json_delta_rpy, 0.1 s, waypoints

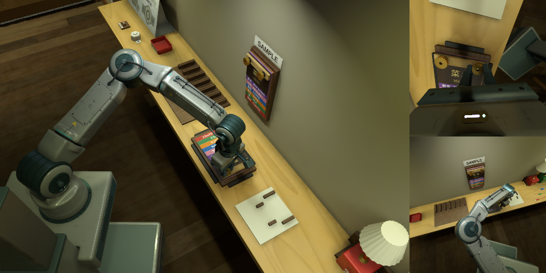R 174 -522 47, 0 0 -100, -72 70 0, 24. Base. Camera -407 -466 984, 61 2 -79, 1 -100 -1

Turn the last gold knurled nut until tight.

{"arm": {"position": {"x": -0.9, "y": -0.7, "z": -0.1}, "rotation": {"roll": -0.2, "pitch": 0.5, "yaw": -41.4}, "grip": 0.00}}
